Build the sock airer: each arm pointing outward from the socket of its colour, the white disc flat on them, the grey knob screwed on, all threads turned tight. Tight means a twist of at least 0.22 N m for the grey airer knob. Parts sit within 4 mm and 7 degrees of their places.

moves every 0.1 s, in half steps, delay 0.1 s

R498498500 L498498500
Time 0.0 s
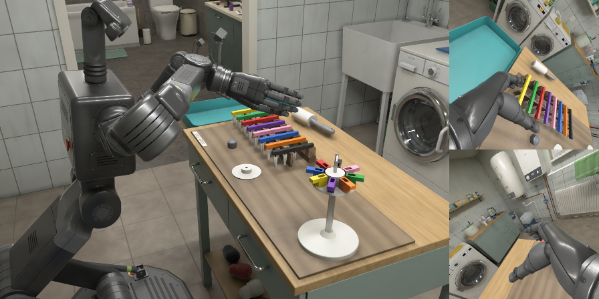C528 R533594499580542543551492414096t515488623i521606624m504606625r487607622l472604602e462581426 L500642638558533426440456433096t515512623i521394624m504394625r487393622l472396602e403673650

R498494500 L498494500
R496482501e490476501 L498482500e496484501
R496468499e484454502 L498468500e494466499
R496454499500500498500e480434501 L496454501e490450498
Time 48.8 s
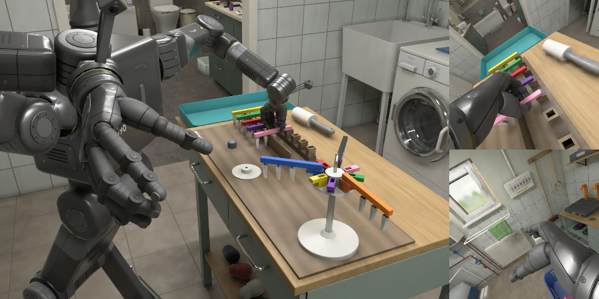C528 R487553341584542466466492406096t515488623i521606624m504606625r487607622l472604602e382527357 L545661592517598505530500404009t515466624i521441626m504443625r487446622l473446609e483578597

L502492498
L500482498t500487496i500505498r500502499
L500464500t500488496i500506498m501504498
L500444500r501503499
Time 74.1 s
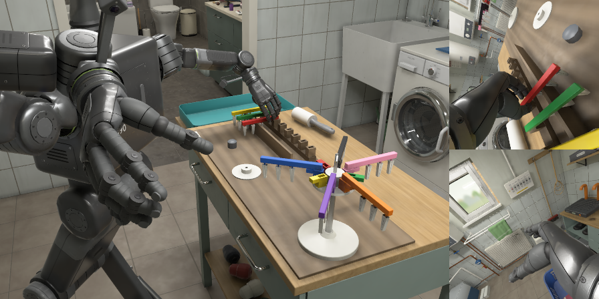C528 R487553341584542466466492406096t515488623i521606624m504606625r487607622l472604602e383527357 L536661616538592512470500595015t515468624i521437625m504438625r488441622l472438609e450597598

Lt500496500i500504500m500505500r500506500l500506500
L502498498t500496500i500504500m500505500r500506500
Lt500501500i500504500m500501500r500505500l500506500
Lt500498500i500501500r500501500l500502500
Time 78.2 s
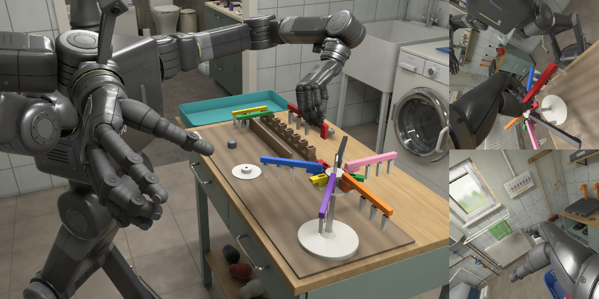C528 R487553340584542466466492406096t515488623i521606624m504606625r487607622l472604602e382527357 L552606479512594468594499533007t515464624i521441626m504443626r488448622l472446609e528572558

L502556486
L498538500
L499518504
hold
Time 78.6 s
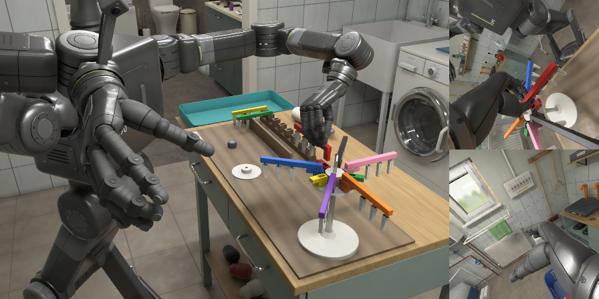C528 R487553340584542466466492406096t515488623i521606624m504606625r487607622l472604602e382527357 L553616475511593465596500529007t515464624i521441626m504443626r488448622l472446609e529574557

hold
hold
hold
hold
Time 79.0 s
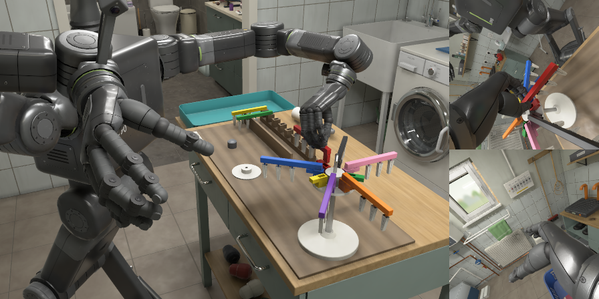C528 R487553340584542466466492406096t515488623i521606624m504606625r487607622l472604602e382527357 L553616475511593465596500529007t515464624i521441626m504443626r488448622l472446609e529574558

L496498503
hold
L498498502
hold
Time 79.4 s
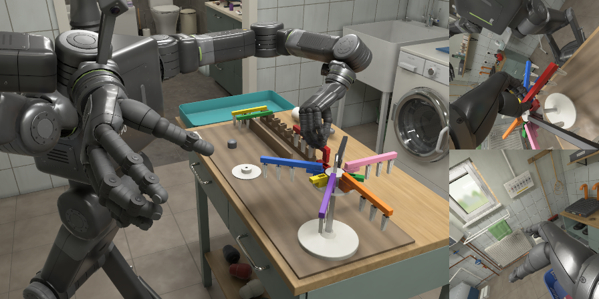C528 R487553340584542466466492406096t515488623i521606624m504606625r487607622l472604602e382527357 L553616476511593465596500529007t515464624i521441626m504443626r488448622l472446609e528574558

hold
L500504498498500502500
L499508496498498502500
L499510496498498502500
L500508498
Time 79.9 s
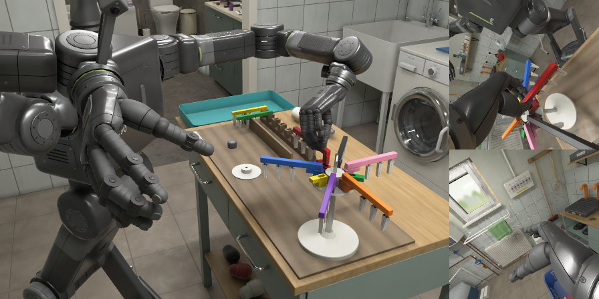C528 R487553340584542466466492406096t515488623i521606624m504606625r487607622l472604602e382527357 L553618475510593464595501530007t515464624i521441626m504443626r488448622l472446609e528575558

L500510500
L500514500
L500518500
L500520500
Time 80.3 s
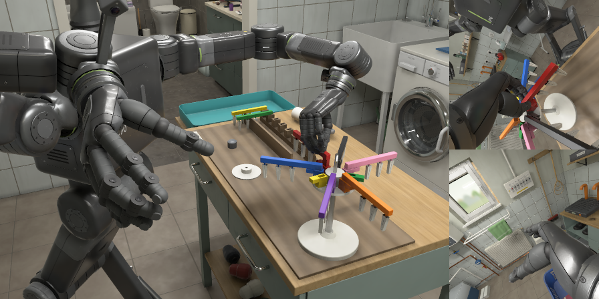C528 R487553340584542466466492406096t515488623i521606624m504606625r487607622l472604602e382527357 L553621475510593464595501530007t515464624i521441626m504443626r488448622l472446609e528576558

L500518500
L498516500
L498510500
hold
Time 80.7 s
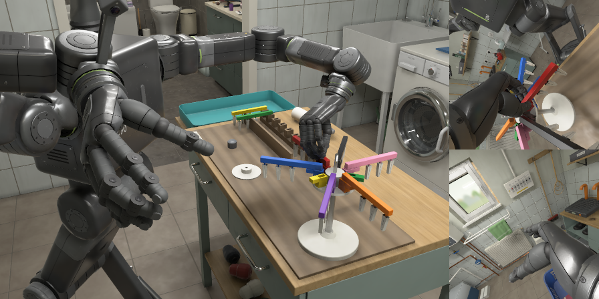C528 R487553340584542466466492406096t515488623i521606624m504606625r487607622l472604602e382527357 L553624475510593464595501530007t515464624i521441626m504443626r488448622l472446609e528578558

hold
L500498502t500492498i500505498m500504498
Lt500497499i500502499m500501499
L500496500t500501500i500499500m500499500r500499500l500499500
Lt500501500i500498500m500499500r500498500l500498500
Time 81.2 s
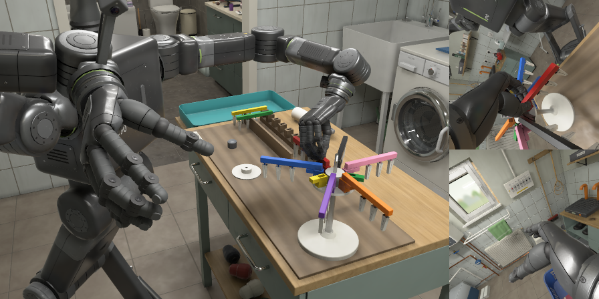C528 R487553340584542466466492406096t515488623i521606624m504606625r487607622l472604602e382527357 L553624475510593464595501530009t515465625i521441625m504442626r488448622l472446609e528578558

Lt500502500i500498500m500498500r500497500l500497500
L500496500t500502500i500497500m500497500r500497500l500497500
L500486500t500505500i500495500m500493500r500493500l500494500
L498470502500498500500t500508500i500493500m500491500r500487500l500490500
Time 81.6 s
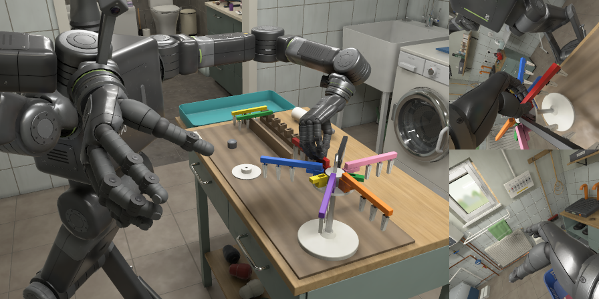C528 R487553340584542466466492406096t515488623i521606624m504606625r487607622l472604602e382527357 L553623475510593464595501530014t515467625i521438625m504439626r488445622l472443609e528577558

L498444510500492502500r500489500
L495428523501480504500r500491500l501492500e486470528
L493444546503460510500r500496500l500494500
L488476569506442513500l500496500
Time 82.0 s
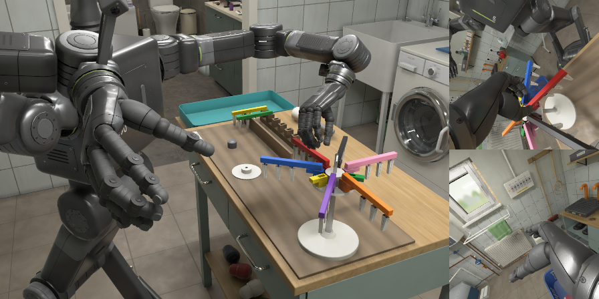C528 R487553340584542466466492406096t515488623i521606624m504606625r487607622l472604602e382527357 L552613478512593466592503539028t515474625i521432625m504431626r487432622l472432609e525573563

L488498581504432514500
L488504583504430514500
L488506581504428512500
L487506577503428510500
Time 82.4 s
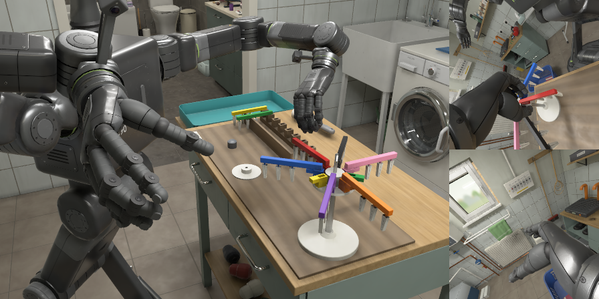C528 R487553340584542466466492406096t515488623i521606624m504606625r487607622l472604602e382527357 L550612494516596476565508576029t515475625i521431625m504431626r487431622l472429609e510574581

L487506577501428506500m500501500
L487506577501430504500
L488506579499428504500
L488508579498428502500
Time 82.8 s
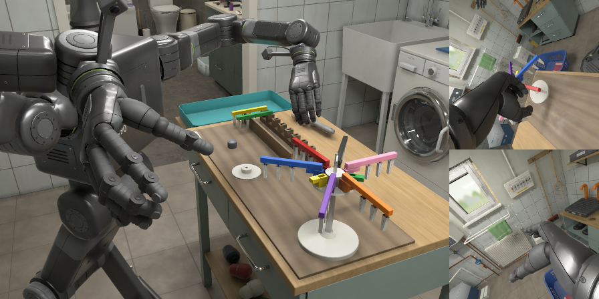C528 R487553340584542466466492406096t515488623i521606624m504606625r487607622l472604602e382527357 L548614510522596486521509597028t515475625i521431625m504432626r487431622l472429609e489575594

L488508579496428501500e389504539
L490508578496428499500e389506529
L491510576494430499500
L490512578492428499500
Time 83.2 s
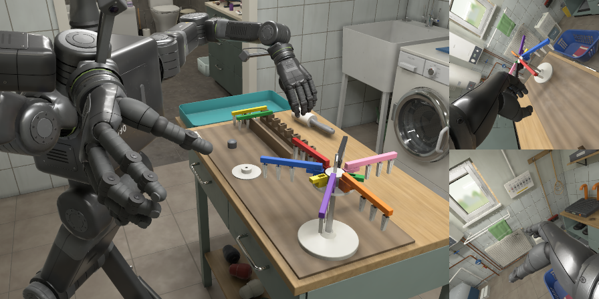C528 R487553341584542466466492406096t515488623i521606624m504606625r487607622l472604602e382527357 L546615526527596496472512595028t515475625i521431625m504432626r487431622l472429609e467575601

L490514578490428498500
L490514578490428498500e403490500
L491516578490430498500e418498494
L491518578487430496500e422510491
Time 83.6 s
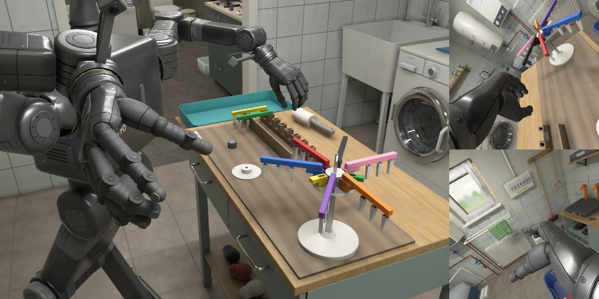C528 R487553340584542466466492406096t515488623i521606624m504606625r487607622l472604602e383527357 L543618542529596503431519570028t515475625i521431625m504432626r487431622l472429609e448573601

L492522580485428496500e430528490
Re500496502 L491518578485428496500e439542487
L492520580484428498500e451556485
L492522580484430498500
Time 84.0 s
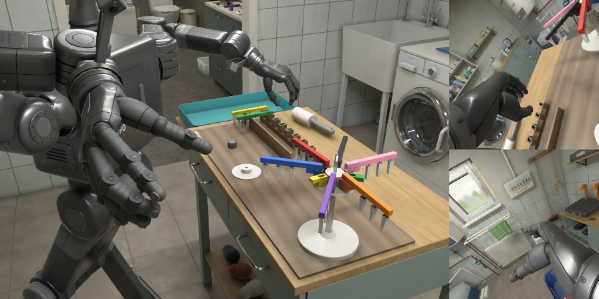C528 R487553340584542466466492406096t515488623i521606624m504606625r487607622l472604602e383527357 L541623558529596507407526527028t515475625i521431625m504432626r487431622l472429609e435581598

L492522580483430496500
L492524580484430498500
L494526580484430498500e492554487
L494528580482430501500e500550490
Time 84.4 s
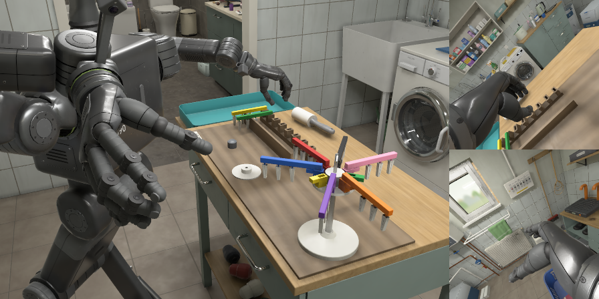C528 R487553340584542466466492406096t515488623i521606624m504606625r487607622l472604602e383527357 L539627575526596508406528478028t515475625i521431625m504432626r487431622l472429609e431591596

L492528580482430501500e511546490
L492528580482430503500
L492530580482430503500
L494530580482430505500
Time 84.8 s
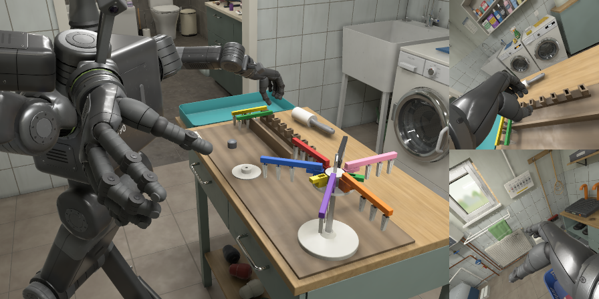C528 R487553340584542466466492406096t515488623i521606624m504606625r487607622l472604602e383527357 L537633591522597507428521434028t515475625i521431625m504432626r487431622l472429609e434599595

L493530578484430504500e541520504
L493528578486430504500e545520503
L491530578486428504500e549518503
L492530580487430506500e553510504
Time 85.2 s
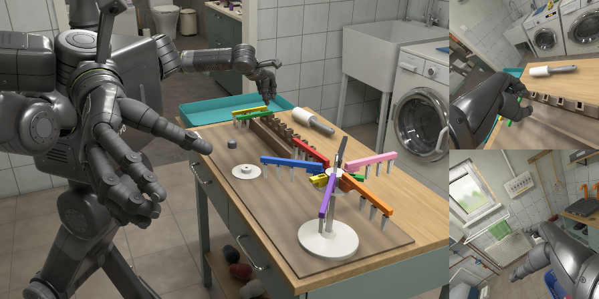C528 R487553340584542466466492406096t515488623i521606624m504606625r487607622l472604602e383527357 L535640607516598505467511406028t515475625i521431625m504432626r487431622l472429609e443602595

L492530580489430506500e555508504
L493530578489432506500
L494542566491440505500
L494552552495452505500
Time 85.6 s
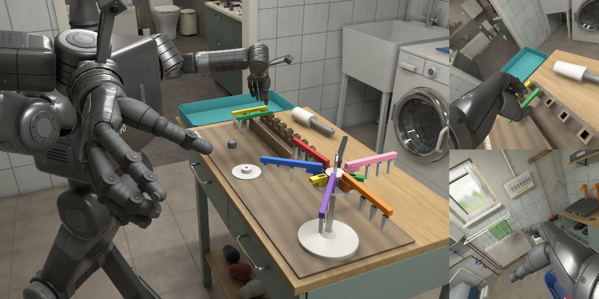C528 R487553341584542466466492406096t515488623i521606624m504606625r487607622l472604602e383527357 L533646623511599503514501401028t515475625i521431625m504432626r487431622l472429609e454604596

L496548529499472504500
L499534508
L502514498
hold
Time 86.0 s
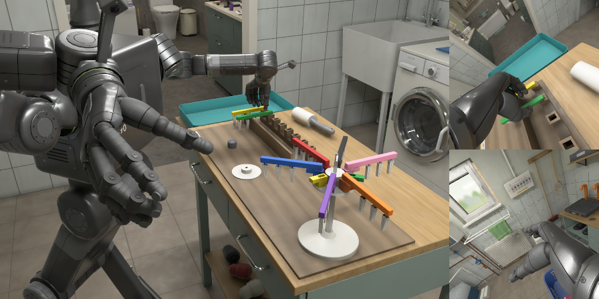C528 R487553341584542466466492406096t515488623i521606624m504606625r487607622l472604602e382527357 L532655628508600503531500405028t515475625i521431625m504432626r487431622l472429609e458604596

hold
hold
L502500498
L499500496
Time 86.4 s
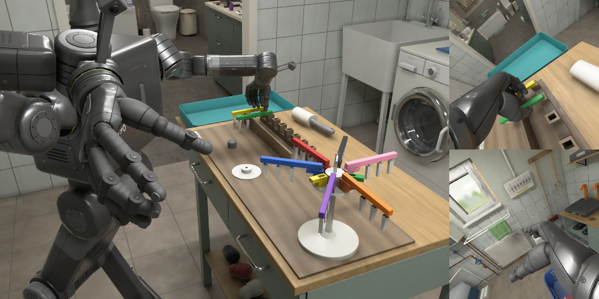C528 R487553341584542466466492406096t515488623i521606624m504606625r487607622l472604602e383527357 L532655628508600503530500405028t515475625i521431625m504432626r487431622l472429609e458604596

L497498492500500498500
L497504490t500498500i500502500m500501500r500504500l500504500
L499514494t500494499m500502499
L501524496t500497500i500502500m500503500r500503500l500502500
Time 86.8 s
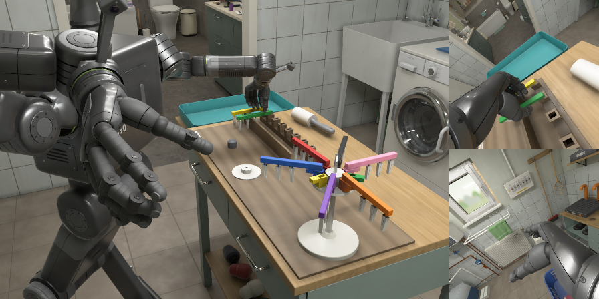C528 R487553341584542466466492406096t515488623i521606624m504606625r487607622l472604602e383527357 L532657627509600503530500405025t515473624i521433625m504433626r487434622l472432610e457605596

L502526498t500495500i500505500m500506500r500506500l500506500
L502520498i500505500r500506500e501512496
L502510498t500496500i500505500m500506500r500506500l500506500
L500504498t500496500i500505500m500506500r500506500l501506500
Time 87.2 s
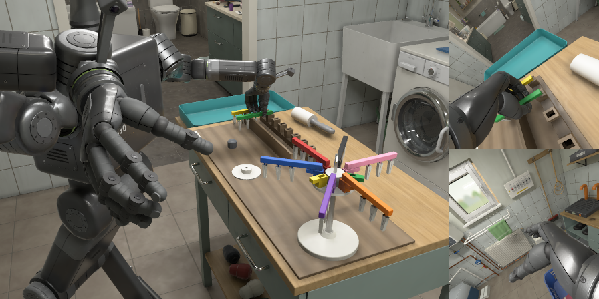C528 R487553341584542466466492406096t515488623i521606624m504606625r487607622l472604602e382527357 L532661627509600503530500405015t515468624i521438625m504439626r487440622l472438610e457606595

L500500498t500496500i500505500m500506500r500506500l501506500
Lt499496500i500506500m500506500r500506499l500506500
Lt499500500i500506500m500501499r500506499l500505500
Lt500495499i500502499m500501499r500503500
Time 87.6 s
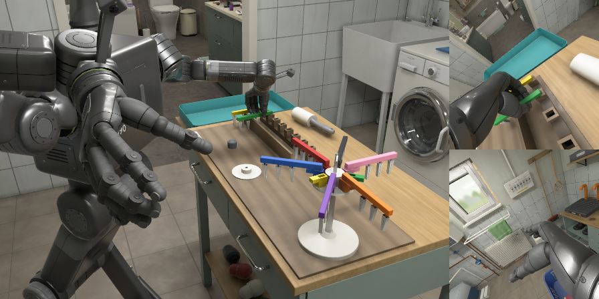C528 R487553341584542466466492406096t515488623i521606624m504606625r487607622l472604602e382527357 L532662627509600503530500405009t515467625i521442626m504444626r487446622l472445610e457607595

Lt500490497i500503498m500502498r500501500
L502496498t501485495i500505497m500504498r500501500
L502488498m500503499
L502472498t500488496r501502499
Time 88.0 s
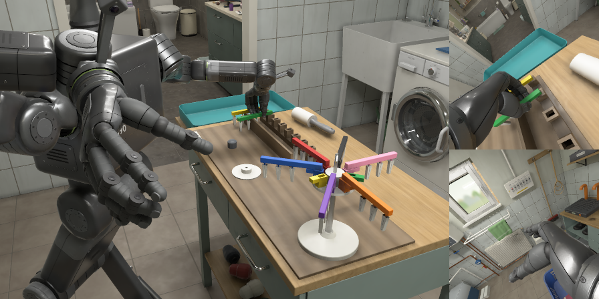C528 R487553341584542466466492406096t515488623i521606624m504606625r487607622l472604602e382527357 L532661627509600502530500405007t516465624i521442625m504444625r487446623l472447610e457606595

L500454498r501503499
L500436498m500504498
L502422498
L501424496
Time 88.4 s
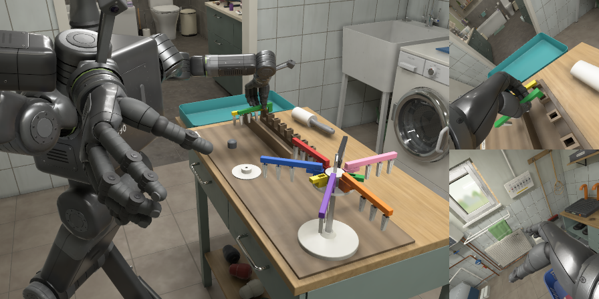C528 R487553341584542466466492406096t515488623i521606624m504606625r487607622l472604602e382527357 L532650627509600503530500405007t516465624i521442625m504444625r488447622l472447610e456603596

L501440496
L502464498
L502482500
hold
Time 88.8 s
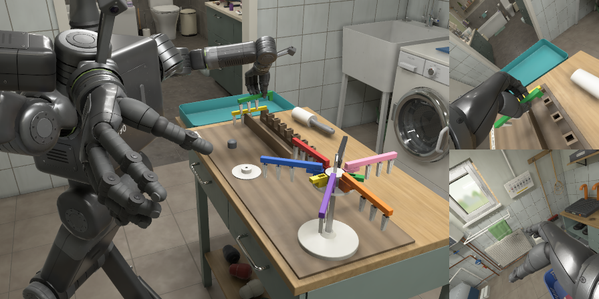C528 R487553341584542466466492406096t515488623i521606624m504606625r487607622l472604602e382527357 L532642627509600503530500405007t516465624i521442625m504444625r488447622l472447610e457601597

hold
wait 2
L501498496
L503498493e504508497
hold
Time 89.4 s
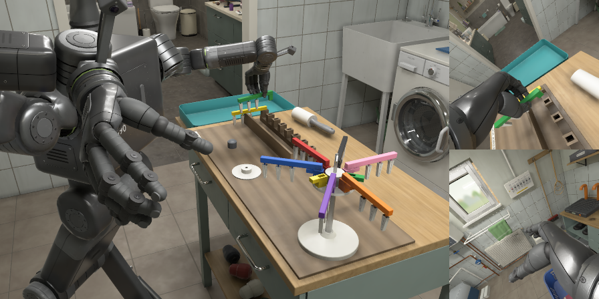C528 R487553341584542466466492406096t515488623i521606624m504606625r487607622l472604602e382527357 L532642627509600503530500405007t516465624i521442625m504444625r488447622l472447610e457602597

hold
hold
L504492483502508500500
L507486465502520498500
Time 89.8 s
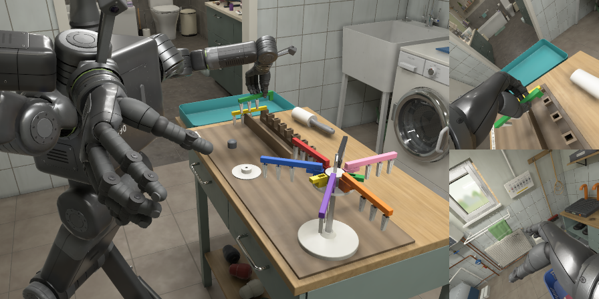C528 R487553341584542466466492406096t515488623i521606624m504606625r487607622l472604602e382527357 L532641626509600503529500404007t516465624i521442625m504444625r488447622l472447610e457602597

L515476437505538495500
L521468414507554495500
L525462397511566494500
L524462391511570494500e469500497
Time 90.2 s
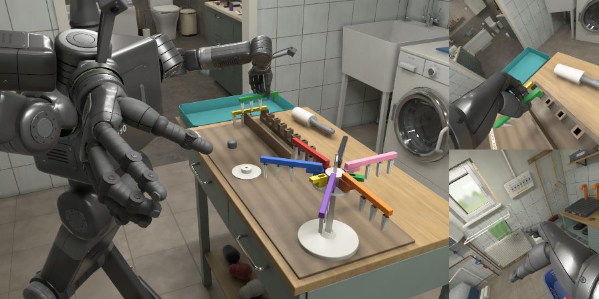C528 R487553341584542466466492406096t515488623i521606624m504606625r487607622l472604602e382527357 L536636611513599504496505400007t516465624i521442625m504444625r488447622l472447610e451601597

L526462391511570492500e475502496
L528462389513570494500e482494501
L528464389513570494500e490486503
L528464389516570496500e499486504
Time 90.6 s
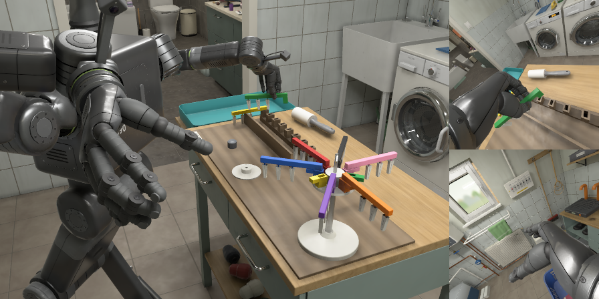C528 R487553340584542466466492406096t515488623i521606624m504606625r487607622l472604602e383527357 L541629590520598505451514414007t516465624i521442625m504444625r488447622l472447610e448600597

L528466389516570498500e509486505
L528466391516570498500e515484506
L528468391516570498500e523480507
L528468391516568500500e534476509
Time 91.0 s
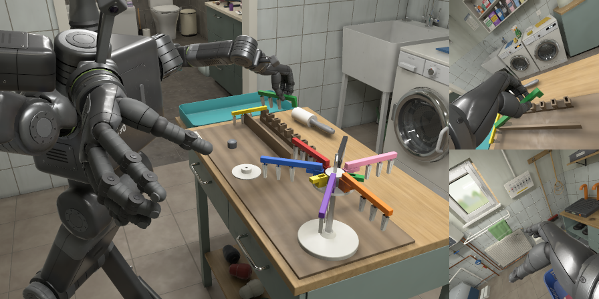C528 R487553340584542466466492406096t515488623i521606624m504606625r487607622l472604602e383527357 L546622568524597506417524449007t516465624i521442625m504444625r488447622l472447610e451597598

L528468391516568502500t498489497i499507498r500503498e546472509
L528470391518568501500e557470506
L528472389519570503500e565468504
L530472388519570503500e577466499
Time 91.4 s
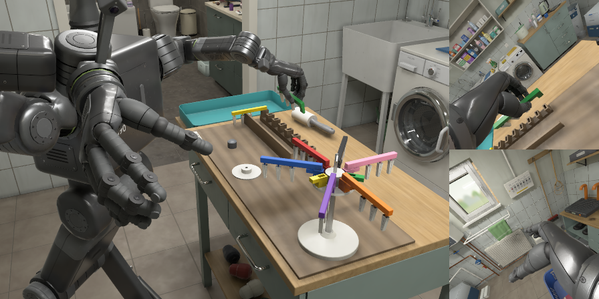C528 R487553340584542466466492406096t515488623i521606624m504606625r487607622l472604602e383527357 L552617546526596507403526496007t516466625i521442626m504445625r487448621l472447610e463590599

L530472390517568506500t499488496r500501500
L530474390515570506500
L530476392515568508500
L530478390516570510500
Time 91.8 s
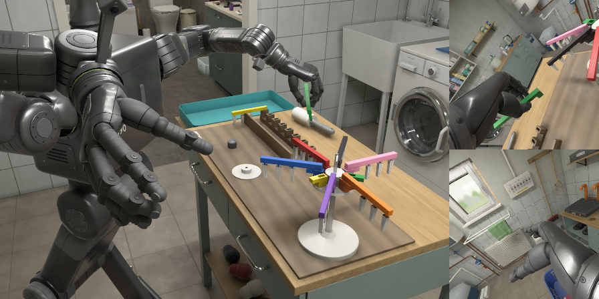C528 R487553340584542466466492406096t515488623i521606624m504606625r487607622l472604602e382527357 L557612525524597506412519543007t516465625i521442626m504444625r487447622l472447610e481581597

L530480390516568512500
L530482392514568512500
L530484392512568514500
L530484392508568515500
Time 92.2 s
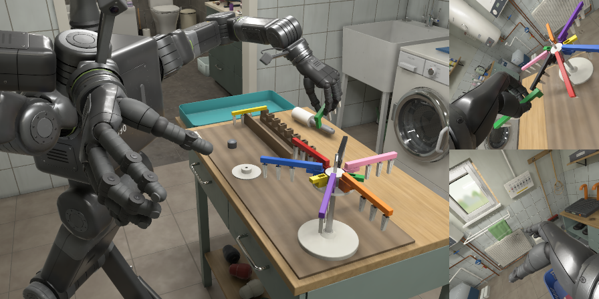C528 R487553340584542466466492406096t515488623i521606624m504606625r487607622l472604602e382527357 L563609504518598506440506580007t516465625i521442626m504444625r487447622l472447610e501571588

L530486392509570517500e596444415
L529490395507570517500
L529488395505568518500
L529490395503570518500
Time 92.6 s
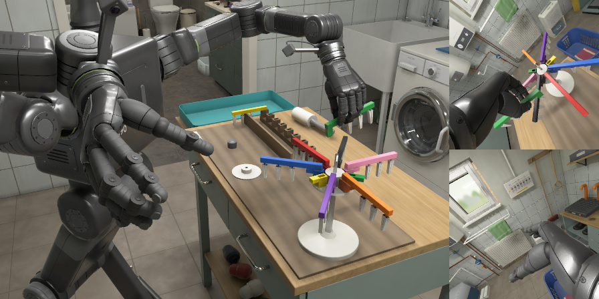C528 R487553340584542466466492406096t515488623i521606624m504606625r487607622l472604602e382527357 L568606483508600505483497599007t516465625i521442626m504444625r487447622l472447610e520561569

L528488393501570518500
L529490395498568516500
L526496401496564515500
L525502411496560513500t498489496m501503499r501503499
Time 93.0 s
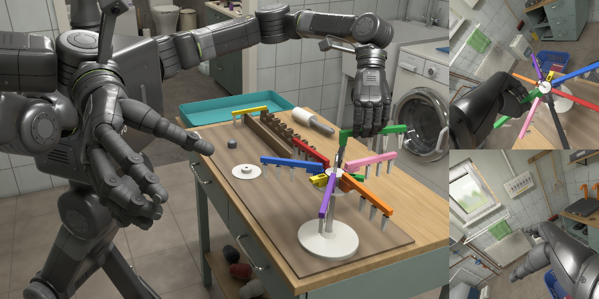C528 R487553340584542466466492406096t515488623i521606624m504606625r487607622l472604602e382527357 L573605462498600503530498595007t516465625i521442626m504444625r487447622l472447610e534562540

L518520431496548511500e524518361
L511546454497530507500
L505558481498514502500
L502546498
